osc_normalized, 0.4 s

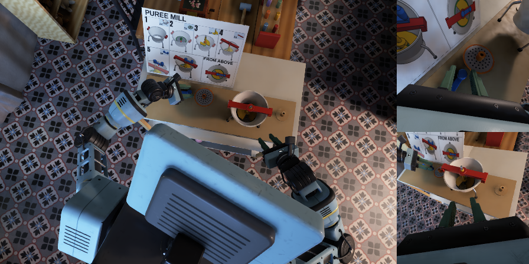R 483 -160 195, 51 48 -71, 69 -73 0, 34. L 601 210 32, 47 -54 -70, -76 -65 0, 34. Base. Camera 265 27 1073, 17 7 -98, 38 -93 0

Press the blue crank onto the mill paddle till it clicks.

[0.000, 0.000, 0.000, 0.000, 0.000, 0.000, 0.39, 0.000, -0.013, 0.012, 0.000, 0.000, -0.007, 1.00, 0.000, 0.000, 0.000]
